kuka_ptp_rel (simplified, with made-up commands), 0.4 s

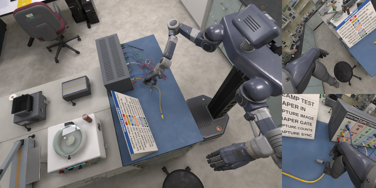R joints 55 85 -104 107 43 -60 95, 527 -195 910, 10 24 -97, 93 -38 0, 11, tips 18 28 107, 17 66 108, 6 43 74, -10 40 66, -21 39 60. L joints 81 98 -30 86 90 -113 9, 377 432 1260, 0 0 -100, -100 0 0, 96, tips 15 12 123, 21 -106 124, 4 -106 125, -13 -107 122, -28 -104 102. Torso joints 567. Base. Camera 639 438 1994, -2 -47 -88, -96 26 -12

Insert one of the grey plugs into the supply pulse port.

R: PTP_REL {A1 -9.36, A2 -0.29, A3 -2.32, A4 -4.36, A5 -0.98, A6 -8.28, A7 1.11}
R: GRIP(11.5)
L: PTP_REL {A1 -0.03, A2 0.00, A3 -0.05, A4 -0.07, A5 -0.04, A6 0.03, A7 -0.04}
